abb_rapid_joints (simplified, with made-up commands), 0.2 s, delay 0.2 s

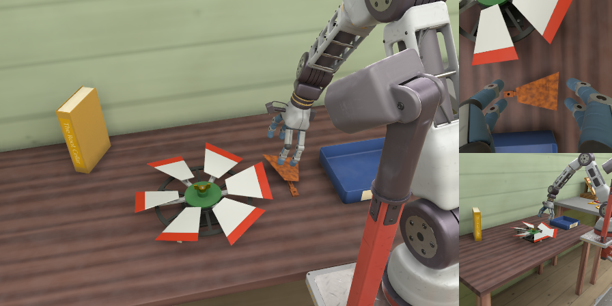R joints -10 28 116 30 35 -13, 786 156 111, 3 29 -96, 100 -3 2, 102, tips 19 -59 147, 18 59 147, -18 59 147, -18 -59 147. Torso joints 372. Base. Camera -147 470 884, 77 -13 -63, -20 -98 -4
MoveAbsJ [-9.6,28.1,115.8,29.7,35.0,-13.0], v10, fine, tool0;
g_MoveTo 102.0;
Set_thumb [18.9,-59.0,146.9];
Set_index [18.4,59.0,146.9];
Set_middle [-18.4,58.9,146.9];
Set_ring [-18.4,-58.9,147.0];
Set_torso [372.3];
Set_base [0.0,0.0,0.0];

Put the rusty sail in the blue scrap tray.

MoveAbsJ [-7.1,33.3,115.1,33.0,33.2,-20.5], v150, fine, tool0;
g_MoveTo 126.1;
Set_thumb [18.5,-71.4,146.9];
Set_index [18.4,71.6,146.9];
Set_middle [-18.4,71.6,146.8];
Set_ring [-18.4,-71.8,147.0];
